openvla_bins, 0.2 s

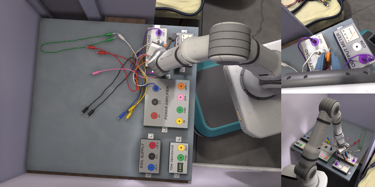R 97 -190 1389, 13 -39 91, 92 38 3, 17. Base. Camera 1427, -1 -10 -100

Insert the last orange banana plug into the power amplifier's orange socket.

128 129 128 130 126 136 39 128 128 128
